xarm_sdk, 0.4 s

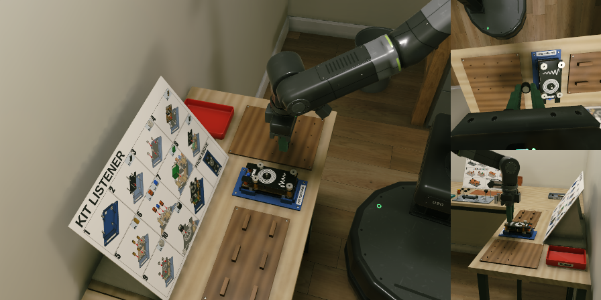R 282 -467 108, 0 0 -100, 99 10 0, 18. Camera 978 -239 995, -55 -31 -78, -41 91 -8
arm.set_servo_cartesian([281.5, -466.6, 107.7, -179.7, -0.2, 95.8])
arm.set_gripper_position(143)

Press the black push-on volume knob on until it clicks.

arm.set_servo_cartesian([349.8, -486.6, 107.0, -180.1, 0.0, 95.8])
arm.set_gripper_position(0)
